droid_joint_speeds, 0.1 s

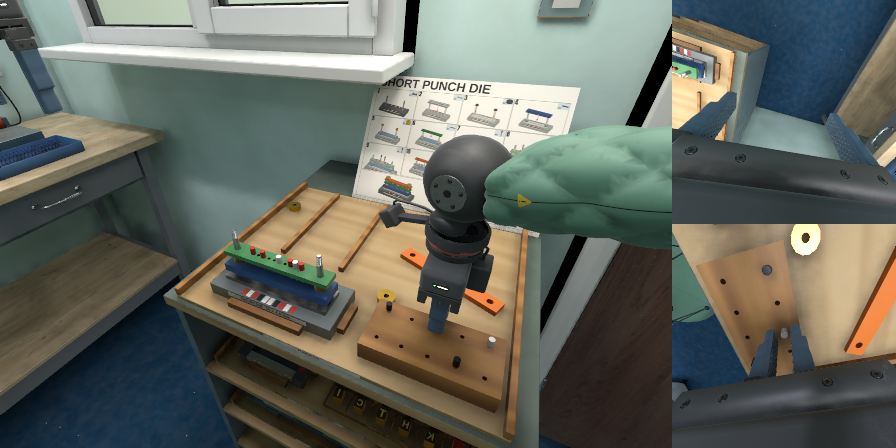R joints 123 46 -121 121 -74 74 -18, 645 -176 63, 0 0 -100, 100 -9 0, 17. L joints -8 128 26 114 130 -87 34, 589 404 324, 0 0 -100, 0 100 0, 110. Torso joints 472. Base. Camera 309 -170 431, 76 32 -56, 37 -93 -3

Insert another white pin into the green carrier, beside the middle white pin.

[0.00, 0.00, 0.00, 0.00, 0.00, 0.00, 0.00, 1.00, 0.00, 0.00, 0.00, 0.00, 0.00, 0.00, 0.00, 0.00, 0.000, 0.000, 0.000, 0.00]
